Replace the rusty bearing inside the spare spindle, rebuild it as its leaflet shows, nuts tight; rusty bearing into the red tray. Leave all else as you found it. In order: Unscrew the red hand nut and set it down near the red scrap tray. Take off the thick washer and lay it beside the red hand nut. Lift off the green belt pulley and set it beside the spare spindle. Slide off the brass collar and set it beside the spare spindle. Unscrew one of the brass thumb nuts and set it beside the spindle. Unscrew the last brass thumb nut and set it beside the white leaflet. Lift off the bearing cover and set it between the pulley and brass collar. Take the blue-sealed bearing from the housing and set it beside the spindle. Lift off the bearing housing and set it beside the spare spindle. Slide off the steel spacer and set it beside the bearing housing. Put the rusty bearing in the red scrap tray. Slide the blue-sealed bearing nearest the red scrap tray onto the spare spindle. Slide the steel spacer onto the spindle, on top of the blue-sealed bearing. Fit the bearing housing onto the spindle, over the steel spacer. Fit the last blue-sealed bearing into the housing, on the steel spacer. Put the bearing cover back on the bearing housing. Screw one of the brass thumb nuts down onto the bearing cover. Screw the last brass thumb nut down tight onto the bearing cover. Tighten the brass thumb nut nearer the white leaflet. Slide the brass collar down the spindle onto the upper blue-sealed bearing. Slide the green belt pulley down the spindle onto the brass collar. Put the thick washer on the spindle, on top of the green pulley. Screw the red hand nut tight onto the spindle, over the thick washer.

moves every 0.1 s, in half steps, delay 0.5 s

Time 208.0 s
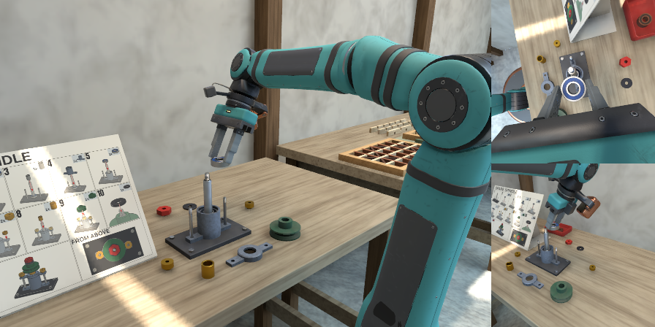C518 R482574480467589470434500575046

hold
hold
R500500498
hold
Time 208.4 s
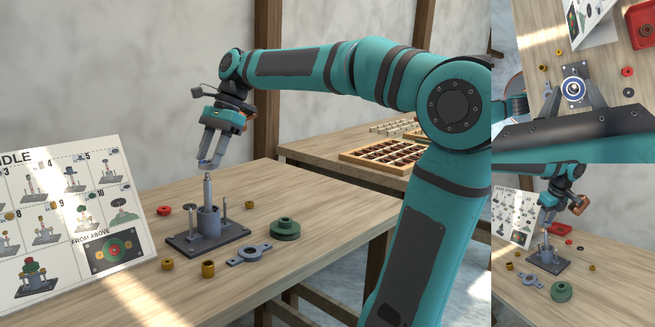C518 R476574474466589470434500575046

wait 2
R502512498
R502524498
R502536498
R500542500
R500552500
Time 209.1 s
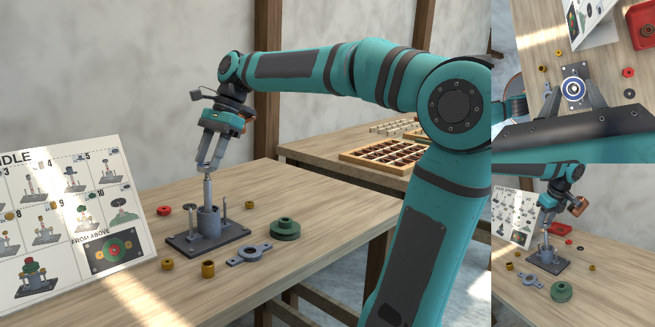C518 R476575474466589470434500575046

R500562500
R502576498
R502586498
R502586498
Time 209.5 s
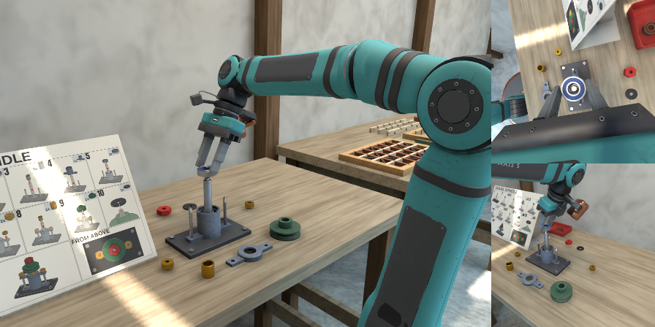C518 R476579474466589469434500575046

R502580498
R502564498
R502548498
R500530498
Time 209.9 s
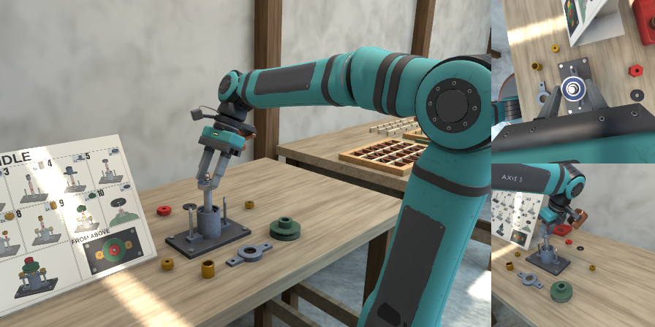C518 R476588474466589469434500575046

R500516498
hold
hold
R500504498500500500520
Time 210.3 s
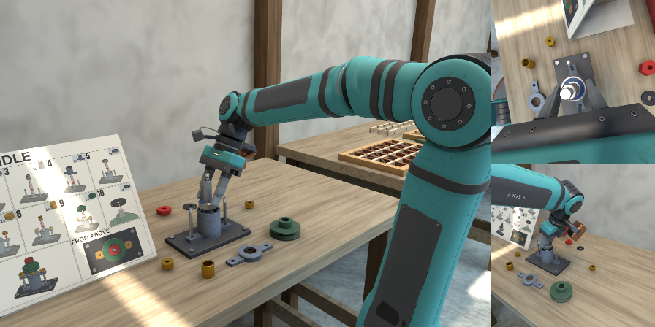C518 R476600474466589469434500575046

hold
hold
R502500500
hold
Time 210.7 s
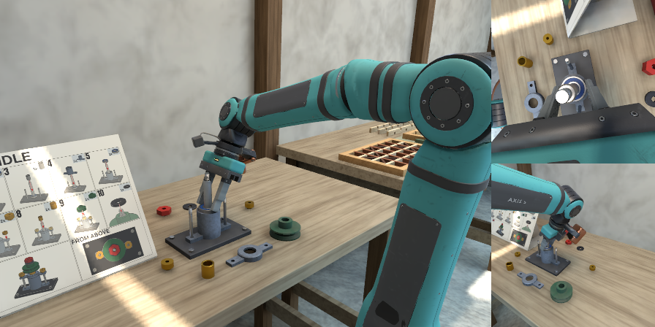C518 R476603474466589470434500575046

hold
hold
R500478498
R500450498
R500412498
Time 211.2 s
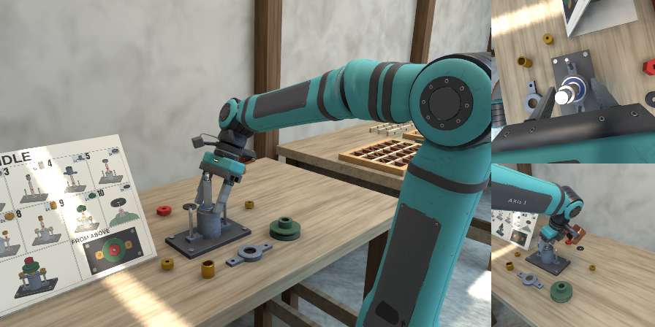C518 R476603474466589469434500575066

R500384498
R502370498
R505370497
R516392486500500500500
R532420475500500500512
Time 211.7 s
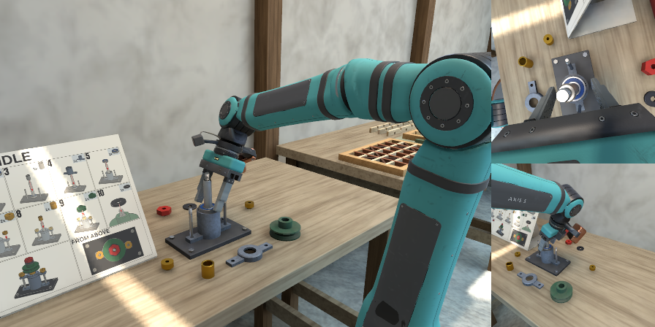C518 R476601474466589470434500575066

R558458454
R578492437
R595534423
R599570420
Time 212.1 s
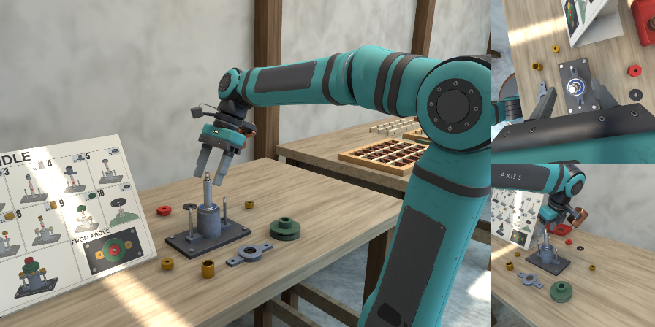C518 R476583474466589470434500575066

R590600426
R576620438
R557626454
R541624468
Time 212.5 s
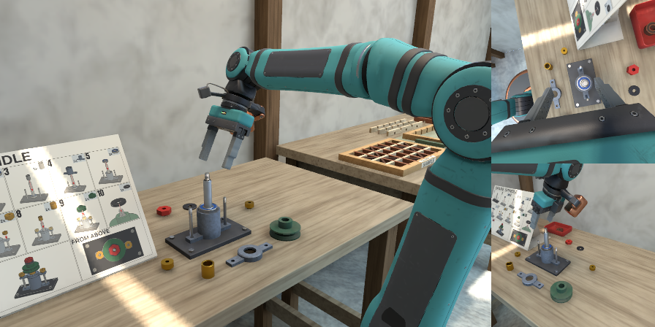C518 R482573469466589470434500575078

R527614480
R516604488
R509588493
R505572497
